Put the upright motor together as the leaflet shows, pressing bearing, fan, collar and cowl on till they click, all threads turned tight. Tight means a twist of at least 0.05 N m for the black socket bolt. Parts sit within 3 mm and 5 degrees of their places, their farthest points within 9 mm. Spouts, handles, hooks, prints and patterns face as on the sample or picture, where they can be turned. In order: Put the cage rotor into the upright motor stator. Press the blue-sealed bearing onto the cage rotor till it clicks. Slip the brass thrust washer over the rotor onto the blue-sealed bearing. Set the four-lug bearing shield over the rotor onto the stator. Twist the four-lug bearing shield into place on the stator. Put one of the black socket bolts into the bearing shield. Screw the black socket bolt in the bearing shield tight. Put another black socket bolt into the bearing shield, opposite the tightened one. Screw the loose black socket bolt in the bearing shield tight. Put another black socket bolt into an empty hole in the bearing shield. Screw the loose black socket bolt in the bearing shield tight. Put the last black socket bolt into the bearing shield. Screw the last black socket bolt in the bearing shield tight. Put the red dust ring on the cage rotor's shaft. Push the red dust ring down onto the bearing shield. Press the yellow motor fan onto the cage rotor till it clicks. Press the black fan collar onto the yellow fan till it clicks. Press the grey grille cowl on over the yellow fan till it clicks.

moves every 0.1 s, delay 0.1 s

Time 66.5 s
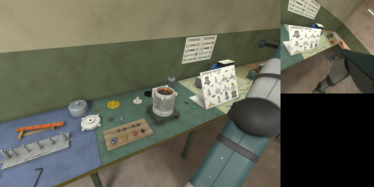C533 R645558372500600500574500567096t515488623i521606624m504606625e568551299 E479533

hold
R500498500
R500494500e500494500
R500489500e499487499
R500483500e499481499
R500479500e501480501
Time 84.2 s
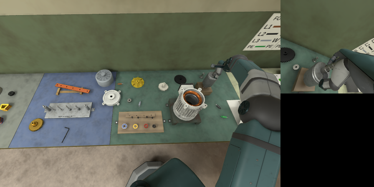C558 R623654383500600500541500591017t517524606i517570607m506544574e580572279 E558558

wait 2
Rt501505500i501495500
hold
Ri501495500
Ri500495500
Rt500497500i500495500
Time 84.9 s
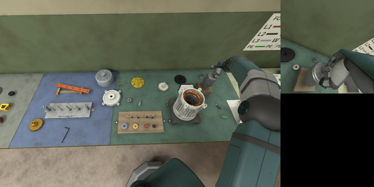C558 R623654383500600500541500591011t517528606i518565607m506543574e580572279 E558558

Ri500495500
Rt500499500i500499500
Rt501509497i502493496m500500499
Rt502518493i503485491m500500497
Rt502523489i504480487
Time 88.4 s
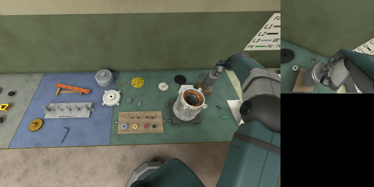C558 R623649382500600500541500591006t518531608i518560610m506545563e580570277 E558558

R498456498
R496453496
R493454493
R489455489500499500500
R484456484
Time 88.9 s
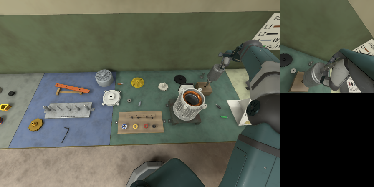C558 R622632381500600500541499591006t518531608i518560610m506545563e578563273 E558558

R480456480500499500500
R479457479500499500500
R479459478500498500500
R478460478
R477460477500498501500
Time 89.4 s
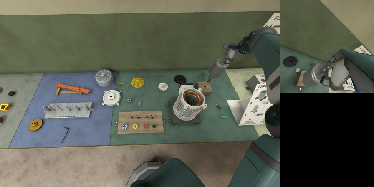C558 R613613372501600501538499592006t518531608i518560610m506545563e571547262 E558558

R476460477500498500500
R476462476500498500500
R476464475500498501500
R474468473499497501500
R471472472500497500500
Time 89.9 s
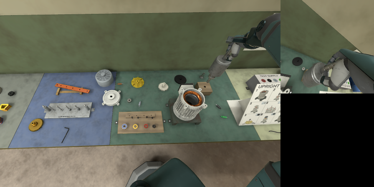C558 R602597360500600501535499594006t518531608i518560610m506545563e564536248 E558558

R469479471500497500500
R468485469500496501500
R468493469499496501500
R469499469500496501500
R472509473500496500500
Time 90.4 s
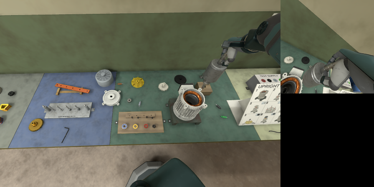C558 R586591345501600501529499596006t518531608i518560610m506545563e556527231 E558558

R478518478500497500500
R486528488
R494533496
R498532500
R499527499
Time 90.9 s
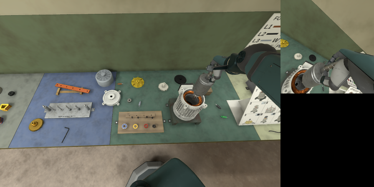C558 R577606336500600501524499597006t518531608i518560610m506545563e553526225 E558558

R499520498500500500500
R499515498
R498509499
R498504499
R499498498
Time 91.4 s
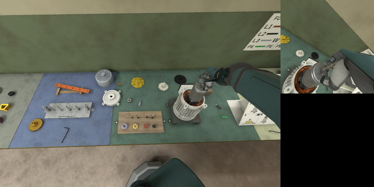C558 R577620336500600501524499597006t518531608i518560610m506545563e554527230 E558558

hold
hold
hold
hold
R498493499
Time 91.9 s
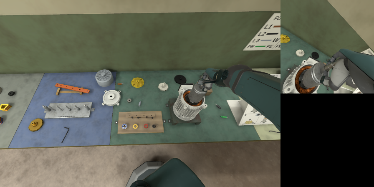C558 R578621336501600501524499597006t518531608i518560610m506545563e554527231 E558558

hold
hold
hold
hold
hold
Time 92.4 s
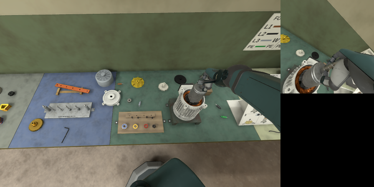C558 R577621336500600501524499597006t518531608i518560610m506545563e554527231 E558558

R498492498
R498491498
hold
hold
hold
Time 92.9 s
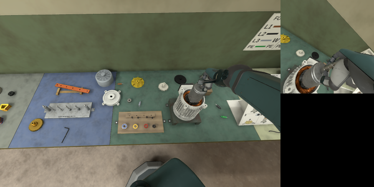C558 R577621336500600501524499597006t518531608i518560610m506545563e554527230 E558558

R498499500
R497504500
R497508500499500501500
R497507500
R498506500
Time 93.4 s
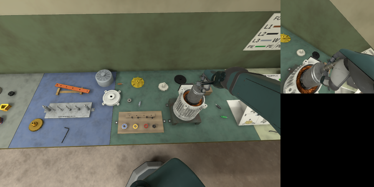C558 R577625336500600500524500597006t518531608i518560610m506545563e555528233 E558558

R499505499
R499504499
R499502499
R498501499
R498502498
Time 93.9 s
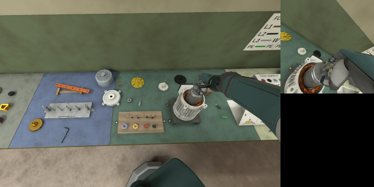C558 R577631337500600500524500597006t518531608i518560610m506545563e556529236 E558558

R499505498
R499508498
hold
R499507498499499500500
hold
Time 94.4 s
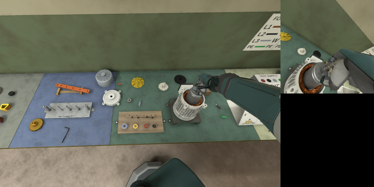C558 R577631337500600501524499597006t518531607i518561609m506545563e556529238 E558558

hold
R499504498
R500502497
R500500496
R500498495
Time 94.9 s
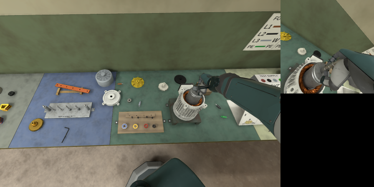C558 R577631337500600501524499597006t518531607i518561609m506545563e556529237 E558558

R500499496
R499501496
R499504496
R499506497
R499508497
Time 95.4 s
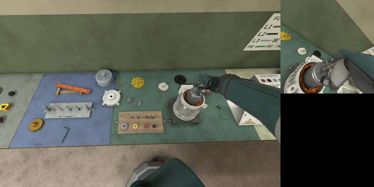C558 R577632337500600501524499597006t518531608i518561609m506545563e556529237 E558558

R499510498
hold
hold
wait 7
R499507498
R499504499
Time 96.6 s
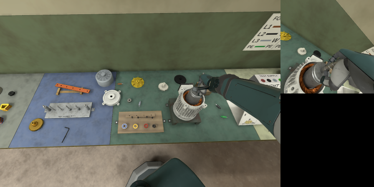C558 R577632337500600501524499597006t517531607i518561609m506545563e556529237 E558558

R499501499
R499499500
R499496500
R499494500
R499491501
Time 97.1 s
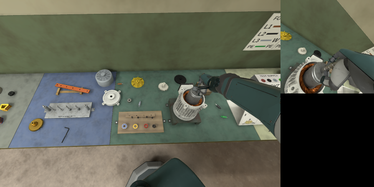C558 R576631336500600500524500597006t517531608i518561609m506545563e556529237 E558558

R499490501
R499490501
hold
hold
R499491499
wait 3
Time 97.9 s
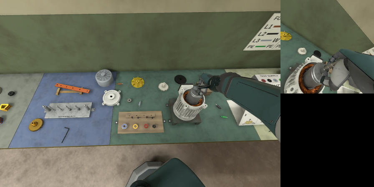C558 R577631337500600500524500597006t517531608i518560610m506545563e556529236 E558558

hold
hold
hold
R498492499
R498492500
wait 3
R498493499
R498494499
R498495499
R498496499
R498498499
R498499499
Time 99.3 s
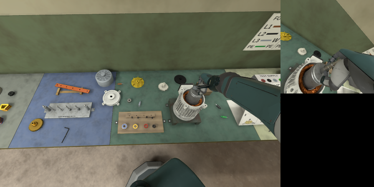C558 R576631337500600500524500597006t517531608i518560610m506545563e556529237 E558558

R498500499
R498501499
hold
hold
R499501499
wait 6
R499499499
R499497499
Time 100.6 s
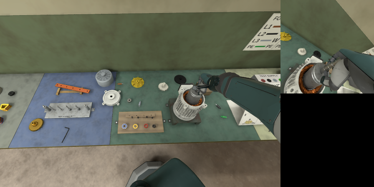C558 R576631338500600501524499597006t517531608i518560610m506545563e556529237 E558558

R499494499
R499492499
R499490499
R499488499
hold
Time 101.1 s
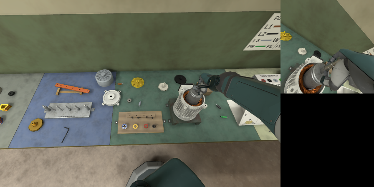C558 R576631337500600500523500597006t517531609i518560610m506545563e556529236 E558558

Rt504526482i506475481
hold
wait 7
R498491499
hold
R498491500
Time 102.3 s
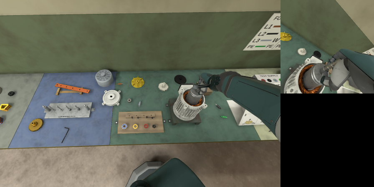C558 R576630337500600500523500597006t517531609i518560611m506545563e555529236 E558558

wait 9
R499492498
R499492497
R500492496
R500492495
R500492495
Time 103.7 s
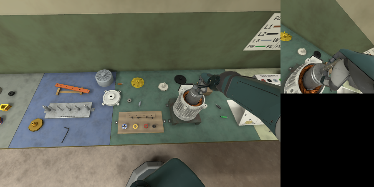C558 R576630337500600500523500597006t517531609i518560611m506545563e555529236 E558558

R500492496
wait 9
R499494497
R499495497
R499496497
R499497497
R499499497
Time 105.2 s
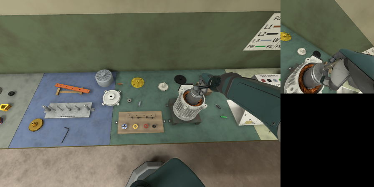C558 R577630336501600501524499597006t517531609i518560611m506545563e555529235 E558558

R499500497
R499502497
R499505498
R499507498
R499508497
R499510497
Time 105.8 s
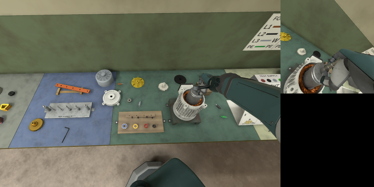C558 R577630337501600502524498597006t518531608i518560610m506545563e556529236 E558558

R500512497
R500514497
R500514497
R500515496
R501516496
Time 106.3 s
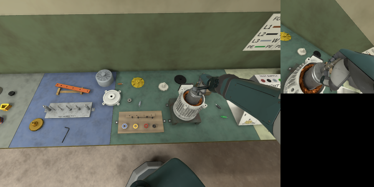C558 R577632338501600502524498597006t518531607i518561610m506545563e556529238 E558558

R501516496
R501516496
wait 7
R501513497499500501500
R500511497
R500508498500500501500
R499506498501500500500
R499504499
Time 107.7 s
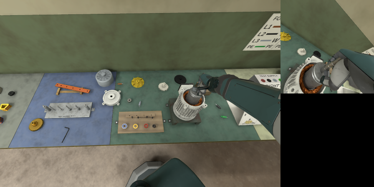C558 R576632337501600502524497597006t518531607i518561609m506545563e556529237 E558558

R499501499501500500500
R498499500502500500500
R498497500
R498494501
R497492501501499500500
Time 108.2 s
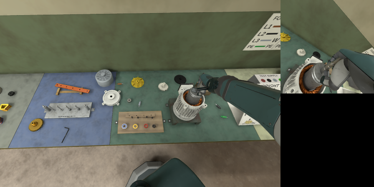C558 R576631337501600504524496597006t518531608i518561610m506545563e555529236 E558558

R497492501
R498491500
R498491500
R498490500
R499490500
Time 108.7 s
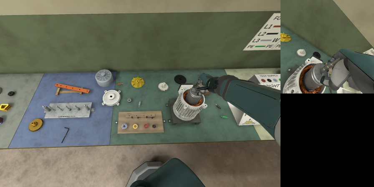C558 R575631337501600504523496597006t517531608i518560611m506545563e555529235 E558558

R499489501
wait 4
R499490499
hold
hold
hold
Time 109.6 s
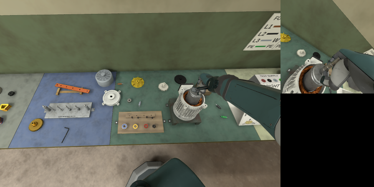C558 R575630337501600504523495597006t517531609i518559611m506545563e555529235 E558558

hold
R500491499
R501492498
R502493497501501500500
R502494497
R502495497
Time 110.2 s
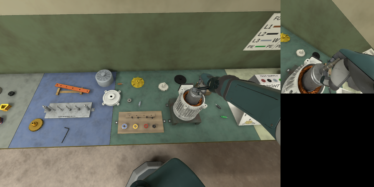C558 R576630337501600505523495597006t518531609i518559611m506545563e555529235 E558558

R502496497500501501500
R502496497500502501500
R501496497501502502500
R501496498501503502500
R501496498500503503500
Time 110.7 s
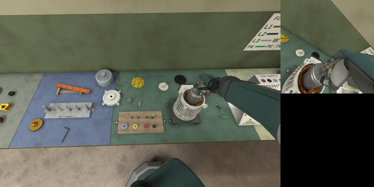C558 R577630337500600506526494596006t518531609i518560611m506545563e555528235 E558558

R501496498500503503500
R501497498501503502500
R501497498501503502500
R501497498501503503500
R501497498501504503500
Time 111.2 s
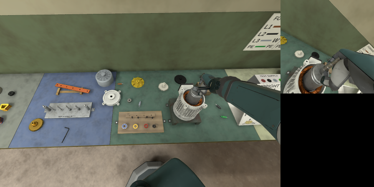C558 R577630337497600507531495595006t517531609i518560611m506545563e556528235 E558558

R501497498501504503500
R501497498501503502500
R502497498501503502500
R502497498501503503500
R501497498501503503500
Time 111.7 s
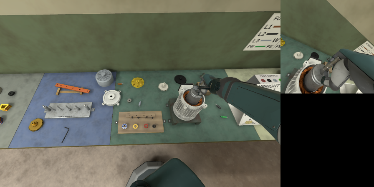C558 R577630337493599508536494593006t516531609i518560611m506545563e556528235 E558558

hold
R501497498500501501500
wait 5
R501496498
R500495498
hold
R499494498
R498493498
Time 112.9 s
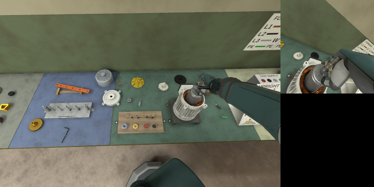C558 R576630337492599509538495592006t515531609i518560611m506545563e555528234 E558558

R498492498
R498492498501500500500
hold
hold
hold
